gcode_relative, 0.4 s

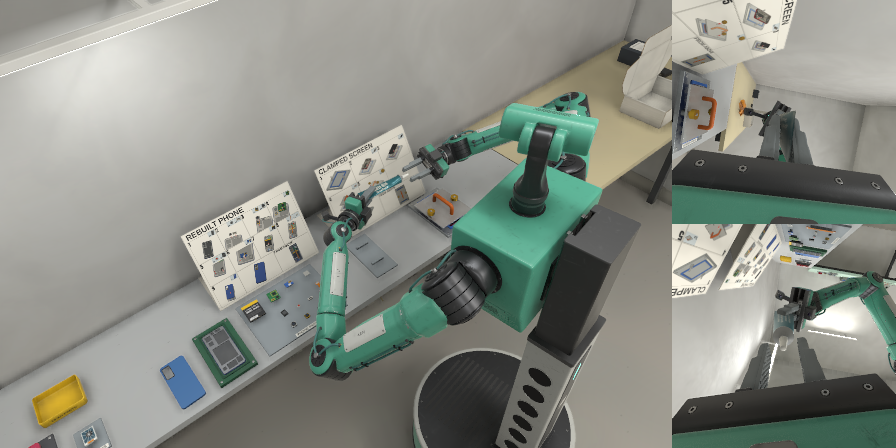R 525 -161 255, 25 97 -3, -91 23 -33, 33. L 565 -17 253, 21 -98 4, 2 5 100, 10. Base. Camera -288 865 1357, 54 -45 -71, -71 -70 -9

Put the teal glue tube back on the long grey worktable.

T1 G91 G1 X-8.9 Y-16.4 Z13.7 A-12.1 B-0.7 C15.5 S56.2
T2 G91 G1 X0.1 Y-0.5 Z0.0 A0.0 B0.0 C0.0 S8.2
